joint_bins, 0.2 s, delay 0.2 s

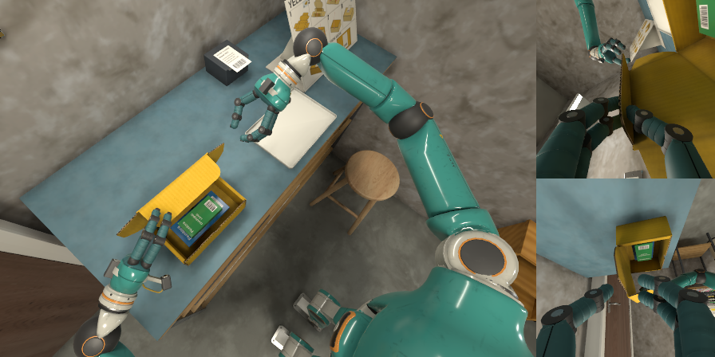R joints 91 69 -41 75 121 -78 -140, 617 -194 1055, 16 75 -65, -98 21 0, 30, tips 0 -24 145, 12 23 146, -12 23 147. L joints 56 38 -8 90 125 -48 -100, 606 74 1036, 29 -94 19, 56 1 -83, 0, tips 0 8 145, 12 -10 146, -12 -4 145. Torso joints 406. Base. Camera 385 80 1552, 19 -39 -90, -78 -62 11

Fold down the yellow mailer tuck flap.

134 120 127 112 125 122 122 60 128 128 128 128 128 128 128 128 128 137 138 119 126 126 135 164 0 128 136 133 128 119 133 128 123 131 128 128 128 128
